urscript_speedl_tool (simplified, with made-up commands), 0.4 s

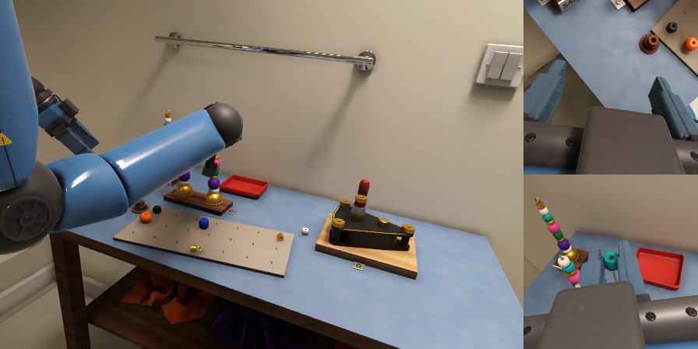R -86 187 762, -13 26 96, 99 0 14, 19. L -390 265 759, 60 77 23, 36 0 -93, 94. Camera 399, 3 36 93, 100 -10 0

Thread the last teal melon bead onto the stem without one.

right: speedl(in_tool([-0.001, -0.003, 0.002, -0.01, 0.00, 0.00]), a=5)
right: rq_move(255)
left: speedl(in_tool([0.000, 0.000, 0.000, 0.00, 0.00, 0.00]), a=5)
left: rq_move(0)
